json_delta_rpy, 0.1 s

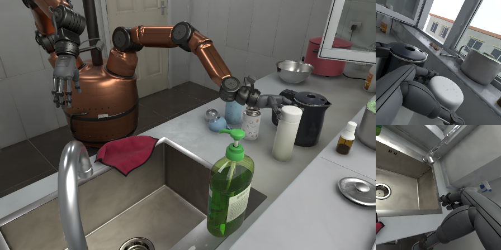R 598 110 244, 0 0 -100, 100 0 0, 81, tips 13 -10 103, 18 89 104, 3 90 105, -11 90 102. L 545 771 171, 83 49 -26, 51 -86 1, 81, tips 13 10 103, 18 -89 104, 3 -89 105, -11 -90 102. Camera 1316 421 575, -86 2 -50, 2 100 2

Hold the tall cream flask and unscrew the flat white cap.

{"left": {"position": {"x": 1.0, "y": 0.5, "z": -0.5}}}
